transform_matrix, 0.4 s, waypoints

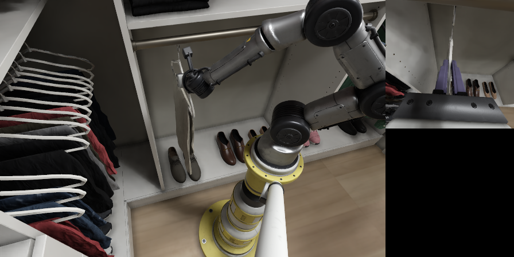R 386 -111 969, 62 -63 -46, -71 -70 -1, 9. Camera 39 432 1404, 33 -58 -75, -87 -49 0
matrix: 0.321 -0.713 0.623 0.386 -0.335 -0.701 -0.630 -0.111 0.886 -0.007 -0.464 0.969; gripper: 0.009

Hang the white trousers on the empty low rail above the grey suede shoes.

matrix: 0.287 -0.709 0.644 0.400 -0.292 -0.705 -0.647 -0.123 0.913 -0.003 -0.409 0.996; gripper: 0.000
